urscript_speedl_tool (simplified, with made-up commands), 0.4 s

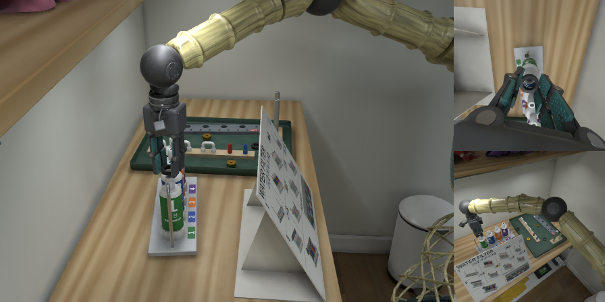R -134 543 934, 0 100 0, -95 0 32, 31. Base. Camera 1557, 0 48 88, 100 0 0

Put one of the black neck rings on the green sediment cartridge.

speedl(in_tool([-0.001, 0.001, 0.051, 0.00, 0.00, 0.00]), a=5)
rq_move(255)
set_base([0.000, 0.000, 0.000])
